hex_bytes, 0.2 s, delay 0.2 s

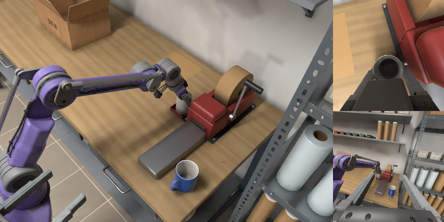R -167 517 271, 56 7 82, 83 -5 -56, 80. L 130 900 896, 35 91 23, 56 0 -83, 62. Camera 954, 4 73 68, 100 -6 0

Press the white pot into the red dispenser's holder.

800800800800800800000800800800800800800167
